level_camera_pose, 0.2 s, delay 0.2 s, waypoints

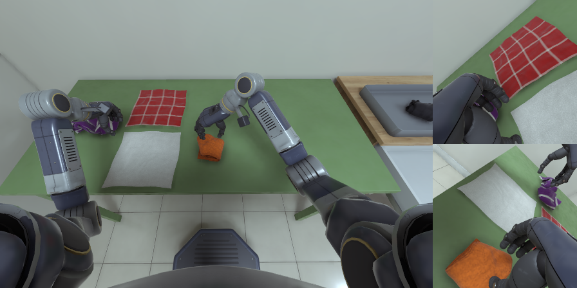R -19 505 377, 0 100 0, -100 0 -7, 44, tips 15 17 124, 21 76 125, 4 76 125, -13 77 121, -27 79 109. L -374 479 403, 0 100 0, 0 0 -100, 52, tips 15 -14 124, 21 -80 125, 4 -80 125, -13 -81 122, -27 -83 109. Base. Head 0 56. Camera 1410, 0 83 56, 100 0 0
R495626344500600500400500493044t500500500i500500500m500500500r500500500l500500500 L407620351500600500500500400052t500500500i500500500m500500500r500500500l500500500 B500500500 E500500

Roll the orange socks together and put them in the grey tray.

R494630344500600500400500493096t500473499i500527500m500530499r500528501l500524494 L407620351500600500501500400052i500499499m500500499
